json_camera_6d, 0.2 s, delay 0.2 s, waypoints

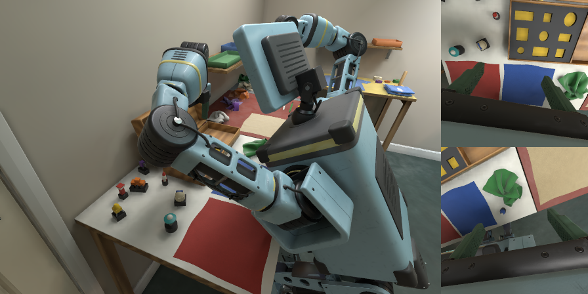R 237 -277 919, -3 84 55, 54 -45 71, 110. L -85 -87 729, -6 83 56, 52 -45 72, 101. Base. Camera 1374, 3 -84 -55
{"right": {"position": [0.237, -0.277, 0.919], "rotation": [-0.844, -0.312, 0.436, 0.536, -0.449, 0.715], "gripper": 0.110}, "left": {"position": [-0.085, -0.087, 0.729], "rotation": [-0.853, -0.330, 0.405, 0.520, -0.453, 0.725], "gripper": 0.101}, "base": [0.000, 0.000, 0.000]}

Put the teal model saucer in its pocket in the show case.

{"right": {"position": [0.237, -0.277, 0.918], "rotation": [-0.844, -0.313, 0.436, 0.536, -0.450, 0.715], "gripper": 0.110}, "left": {"position": [-0.103, -0.009, 0.696], "rotation": [-0.872, -0.359, 0.332, 0.476, -0.464, 0.748], "gripper": 0.090}, "base": [-0.001, 0.000, 0.000]}
